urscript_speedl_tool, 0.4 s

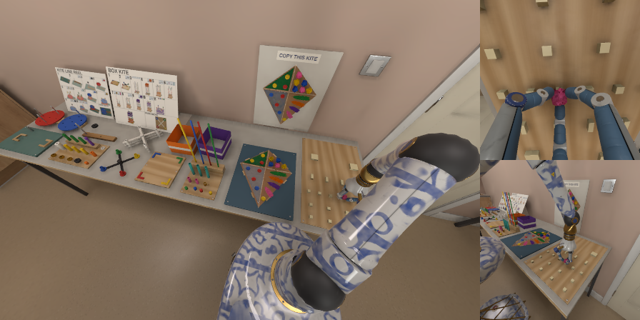R 515 739 331, 0 100 0, -68 0 73, 23, tips 0 -19 146, 16 9 146, -18 10 146. Base. Camera 1519, 0 80 60, 100 0 0

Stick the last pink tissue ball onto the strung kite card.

speedl(in_tool([-0.001, 0.000, -0.053, 0.00, 0.00, 0.00]), a=5)
rq_move(242)
set_thumb([0.000, 0.000, 0.000])
set_index([0.000, 0.000, 0.000])
set_middle([0.000, 0.000, 0.000])
set_base([0.000, 0.000, 0.000])
